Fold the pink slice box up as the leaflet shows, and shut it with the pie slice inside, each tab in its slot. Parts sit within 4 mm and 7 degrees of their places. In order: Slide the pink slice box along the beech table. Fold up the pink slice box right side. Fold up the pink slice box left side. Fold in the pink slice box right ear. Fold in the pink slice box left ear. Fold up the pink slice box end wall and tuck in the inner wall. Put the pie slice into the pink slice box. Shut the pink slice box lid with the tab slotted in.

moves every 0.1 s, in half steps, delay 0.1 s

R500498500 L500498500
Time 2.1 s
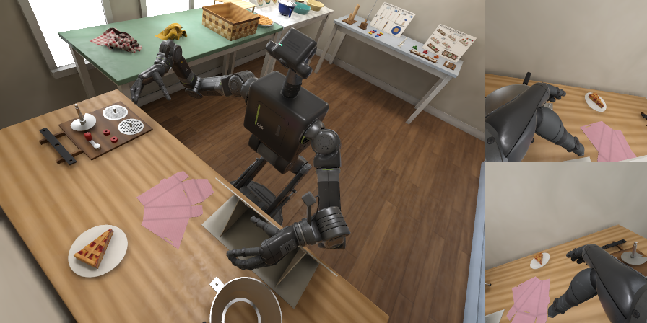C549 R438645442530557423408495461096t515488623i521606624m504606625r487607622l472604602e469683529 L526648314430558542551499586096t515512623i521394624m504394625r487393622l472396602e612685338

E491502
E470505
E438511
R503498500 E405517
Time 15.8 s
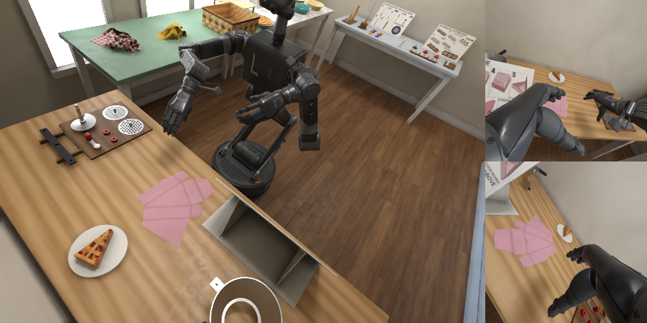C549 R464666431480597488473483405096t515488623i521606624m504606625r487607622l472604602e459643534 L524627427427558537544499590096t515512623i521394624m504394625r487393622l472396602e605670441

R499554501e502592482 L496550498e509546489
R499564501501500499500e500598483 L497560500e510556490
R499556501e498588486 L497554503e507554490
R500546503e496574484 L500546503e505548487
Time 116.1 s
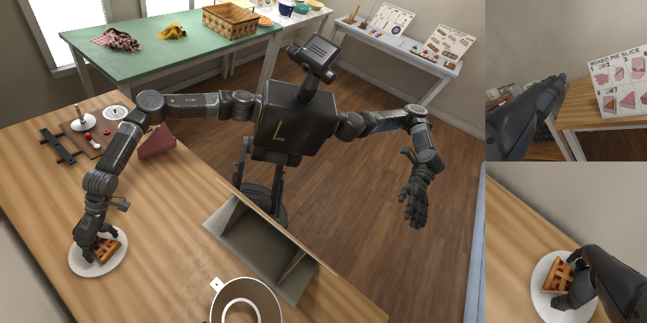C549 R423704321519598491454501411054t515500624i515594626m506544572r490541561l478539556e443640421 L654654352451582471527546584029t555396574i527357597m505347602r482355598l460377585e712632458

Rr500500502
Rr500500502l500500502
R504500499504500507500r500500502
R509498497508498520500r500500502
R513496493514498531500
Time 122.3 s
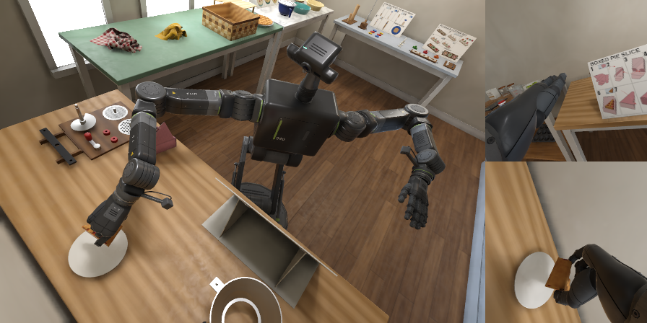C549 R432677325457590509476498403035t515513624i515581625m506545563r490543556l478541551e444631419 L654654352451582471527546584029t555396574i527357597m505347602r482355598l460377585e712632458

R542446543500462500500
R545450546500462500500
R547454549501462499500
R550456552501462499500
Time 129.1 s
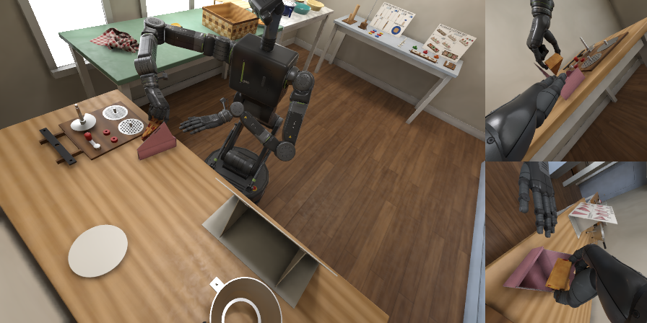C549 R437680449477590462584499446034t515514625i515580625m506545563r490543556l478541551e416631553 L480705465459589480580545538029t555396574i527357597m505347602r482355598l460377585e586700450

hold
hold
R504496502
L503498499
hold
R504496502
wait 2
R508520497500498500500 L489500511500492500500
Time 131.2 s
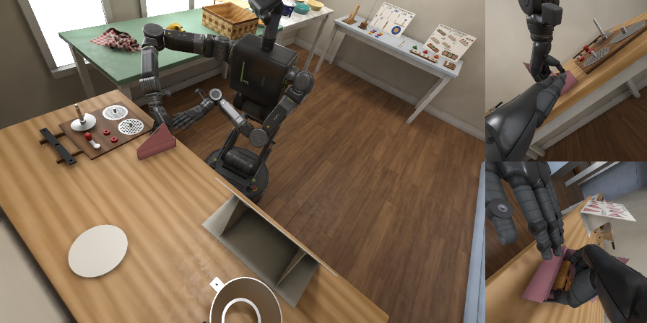C549 R440701447478590462585498447034t515514624i515580625m506545563r490543556l478541551e416637549 L462712478470589466560545566029t555396574i527357597m505347602r482355598l460377585e556701468

R506516502
R503510503
Rt499508499i501492500
hold
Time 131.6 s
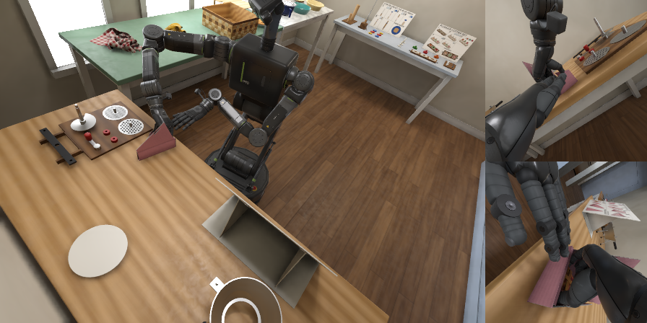C549 R440705448478590462585498447034t515514624i515580625m506545563r490543556l478541551e416639549 L462712478470589466560545566029t555396574i527357597m505347602r482355598l460377585e556701468

hold
hold
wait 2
L504496500
hold
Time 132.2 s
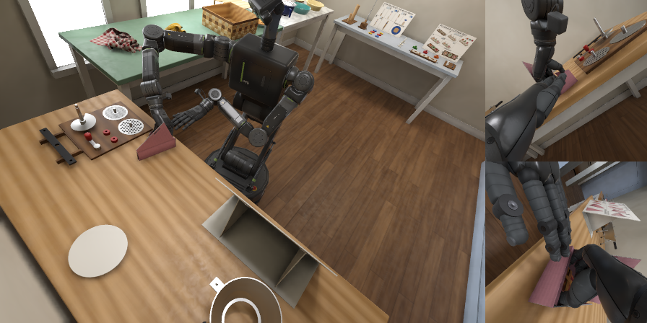C549 R440705448478590462585498447034t514514624i515580626m506545563r490543556l478541551e416639549 L462712478470589466560545566029t555396574i527357597m505347602r482355598l460377585e556701468

hold
hold
L485492489503500497500e481480488
L469486476507500494500e467462476
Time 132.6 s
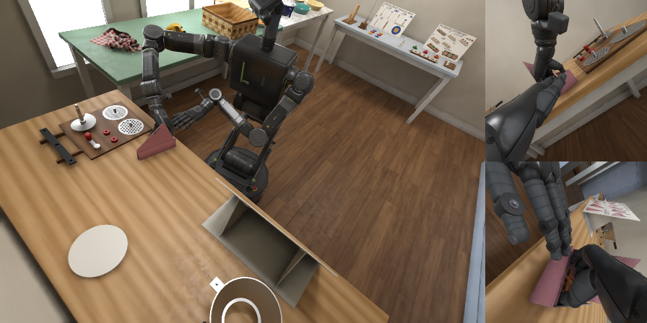C549 R440705448478590462585498447034t514514624i515580626m506545563r490543556l478541551e416639549 L462712478470589467560545566029t555396574i527357597m505347602r482355598l460377585e556701468

L463488468e466454467
Rt501508499i501491499 L474498468503500497500e477460467
L486512477e487468469
L493522486e492476477
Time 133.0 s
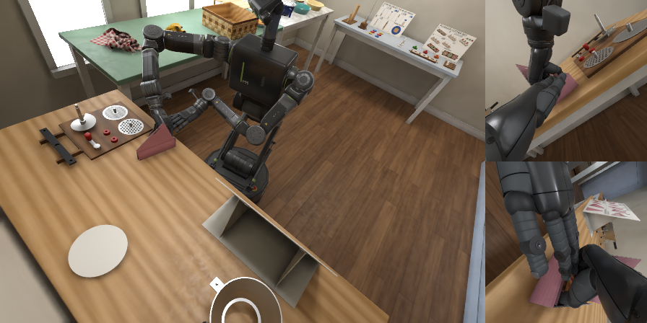C549 R440705448478590462585498447034t514513624i515580626m506545563r490543556l478541551e415639549 L456711472473591470561541568029t555396574i527357597m505347602r482355598l460377585e551693462

L498530495e500490489
L503532499
R500498500 L504528500
R499500497
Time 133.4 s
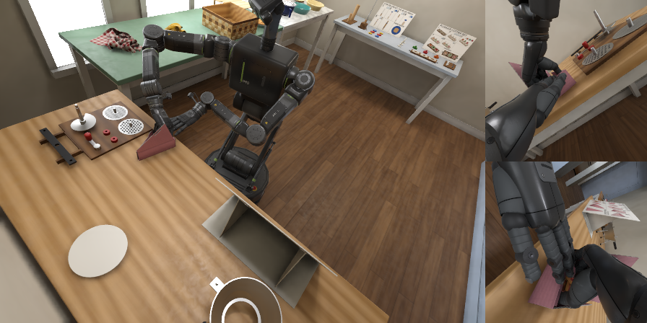C549 R440705448478590462585498447034t514513624i515580626m506545563r490543556l478541551e416639549 L455716471471590468561543567032t555396574i527356597m504342596r482351592l460377585e550690459

R498498495 Lm500504505r500504505
Lm500505506r501507508
Lm500506507r501508510
R500498500t502509499i500493499 Lm500506508r501509511
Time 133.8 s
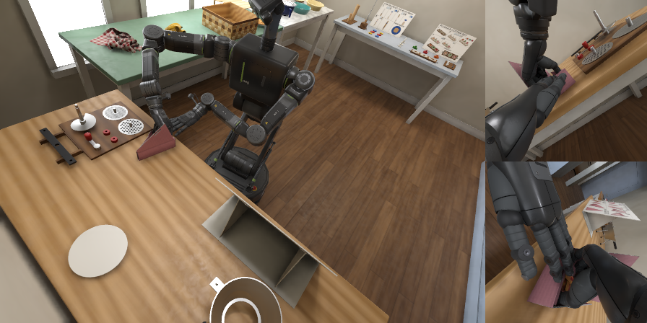C549 R440705447478590462585498447034t514513624i515580626m506545563r490543556l478541551e416639549 L455716471471590467560544567032t555396574i527356596m504342595r482350591l460377585e550691460

Lm500507509r501510512
Lm500507509r501510512
Lm500509511r501511513
Lm500510511r501511513
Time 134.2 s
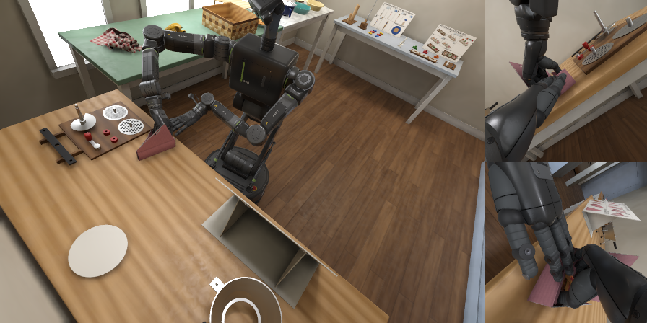C549 R439705447478590462585498447034t515514624i515580625m506545563r490543556l478541551e416639549 L455716471471590467560544566032t555396574i527357597m504343597r482351592l460377585e550691459

Lm500511512
R501498498 Lm501511512r500511513
hold
Li500499499m501511512
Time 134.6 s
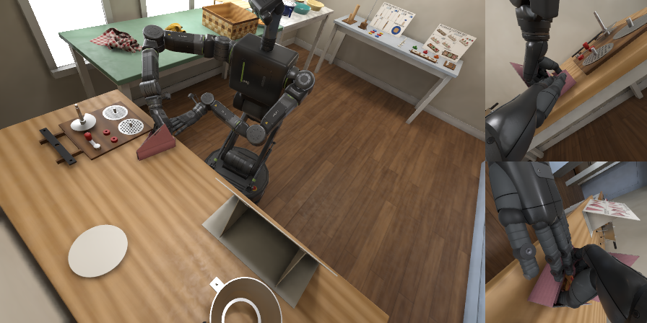C549 R439705447478590462585498447034t516514624i515580625m506545563r490543556l478541551e416639549 L455716471470589466560545566030t555396574i527357598m504344599r482352594l460377585e550691459

R503498499 Lm501511513r501511512
Li500499498m501512513r501512512
Rt500507500i501491500
Lm500513513
R501498498 Lr501513512
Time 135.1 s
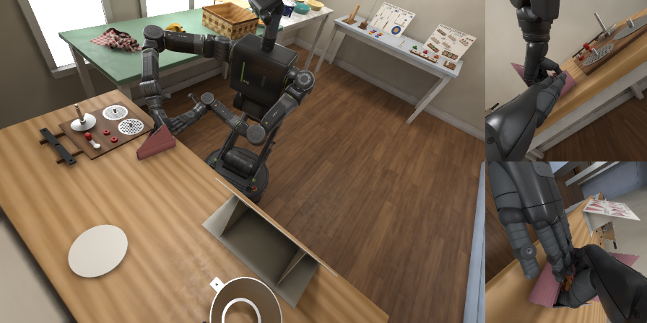C549 R439705447478590462585498447034t516514624i515580625m506545563r490543556l478541551e416639549 L455715471470589466560545566030t555396574i527357597m504345601r482354596l460377585e550691459

Li500500501
R500498496 Li500500501r501513512
Lm501512512r501513512
Lr501514513
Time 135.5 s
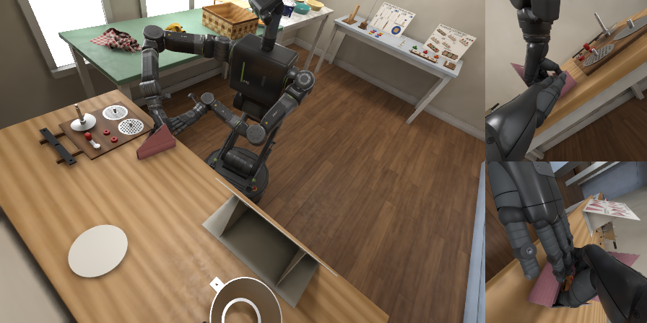C549 R439705447478590462585498447034t515513625i515580626m506545563r490543556l478541551e416639548 L454715471470589466560546566030t555396574i527356596m504346601r482355596l460377585e550691459

hold
Li500500499
Lm501512512r501514513
Rt499505500i500496500
Rt500501500i500499500 Li500500501
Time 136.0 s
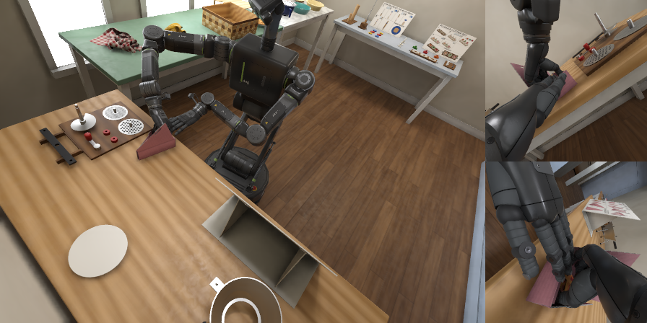C549 R439705447478590462585498447034t515513625i515580626m506545563r490543556l478541551e416639548 L454715471470589466560546566030t555396574i527356596m504346602r482355596l460377585e550691459

Rt500499500i500501500 Li500500501r501514514
Rt500498500i500501500 Lm500513512
Rt500497500i500502500
Rt500497500i500503500 Lm500512511
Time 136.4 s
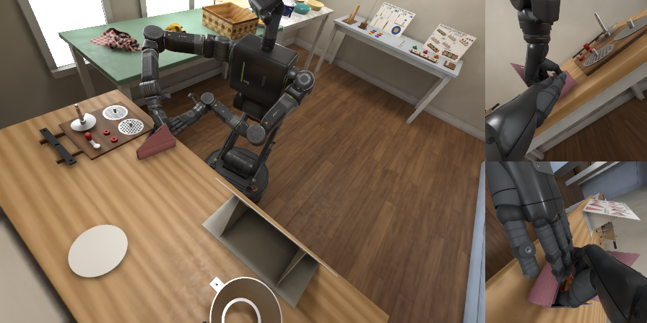C549 R439705447478590462585498447037t515512625i515582626m506545563r490543556l478541551e416639548 L454715471470589466560546566030t555396574i527356597m504347602r482355597l460377585e550691459

Rt500495500i500504500
Ri500504500
Rt500494499i500505499
Rt500494499
Rt500493499i500506499
Rt500492499
Rt500491499i501508500
Ri500508500
